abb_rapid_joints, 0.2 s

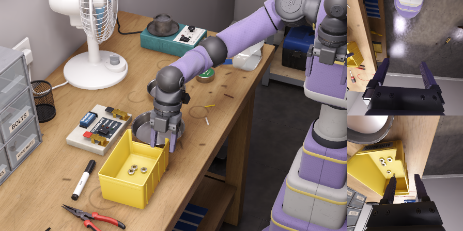R joints 43 48 -18 74 51 -91 -5, 427 -360 107, 27 0 -96, -7 100 -2, 40. L joints 122 15 -84 99 120 -98 88, 277 -19 325, 0 0 -100, 0 100 0, 68. Torso joints 443. Camera 1372 116 1072, -70 -33 -64, -42 91 -1
T_ROB_R: MoveAbsJ [43.0,48.3,-17.7,74.0,50.7,-90.8,-4.8], vmax, fine, tool0;
T_ROB_R: g_MoveTo 40.0;
T_ROB_L: MoveAbsJ [121.6,14.9,-84.4,99.0,119.7,-97.7,87.5], vmax, fine, tool0;
T_ROB_L: g_MoveTo 68.0;
Set_torso [443.1];

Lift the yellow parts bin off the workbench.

T_ROB_R: MoveAbsJ [41.7,46.2,-19.3,70.2,48.7,-86.3,-6.6], vmax, fine, tool0;
T_ROB_R: g_MoveTo 22.0;
